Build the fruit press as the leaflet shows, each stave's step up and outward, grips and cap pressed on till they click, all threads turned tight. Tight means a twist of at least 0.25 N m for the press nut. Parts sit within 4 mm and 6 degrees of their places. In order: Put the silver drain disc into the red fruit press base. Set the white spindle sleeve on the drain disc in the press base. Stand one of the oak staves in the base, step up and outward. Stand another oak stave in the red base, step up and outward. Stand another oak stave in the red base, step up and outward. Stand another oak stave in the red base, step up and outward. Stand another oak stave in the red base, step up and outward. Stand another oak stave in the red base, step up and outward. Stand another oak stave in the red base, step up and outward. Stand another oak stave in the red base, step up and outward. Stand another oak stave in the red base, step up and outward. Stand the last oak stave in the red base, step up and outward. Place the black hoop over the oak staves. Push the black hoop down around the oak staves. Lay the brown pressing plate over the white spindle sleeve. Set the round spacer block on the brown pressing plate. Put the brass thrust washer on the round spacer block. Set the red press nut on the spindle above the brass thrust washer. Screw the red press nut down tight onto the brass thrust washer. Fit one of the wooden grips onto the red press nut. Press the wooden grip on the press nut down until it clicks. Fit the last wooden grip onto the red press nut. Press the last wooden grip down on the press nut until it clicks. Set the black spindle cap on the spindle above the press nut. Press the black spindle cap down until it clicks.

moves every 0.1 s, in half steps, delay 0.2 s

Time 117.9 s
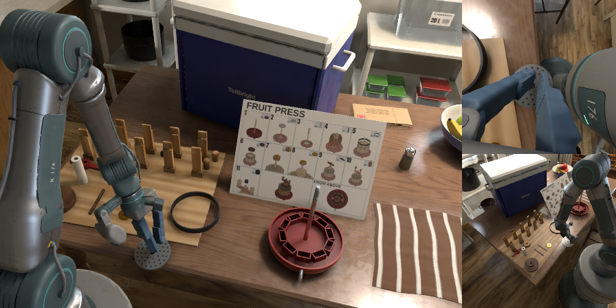C542 R454721404531590470442493419009e427571397

hold
R498516504
R496530508
R496532508
R496524505
R498518501
R497514499
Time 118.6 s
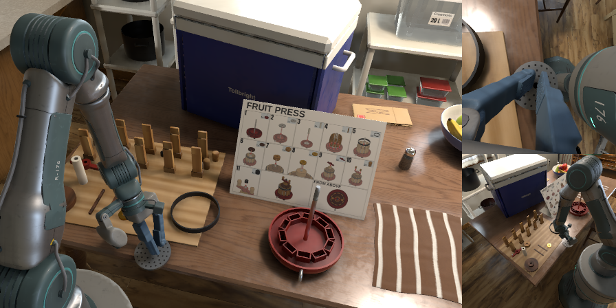C542 R453726405531590470442493419009e428575403

R499508498
hold
R497508499
R497508502
R496510501
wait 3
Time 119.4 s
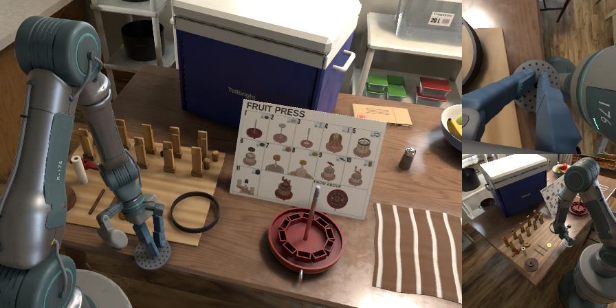C542 R453728406531590469442492419009e428577405

R496510498
R495510496
hold
R495508496
R495492496
R495472496
R498460494
R499462496
R501478497
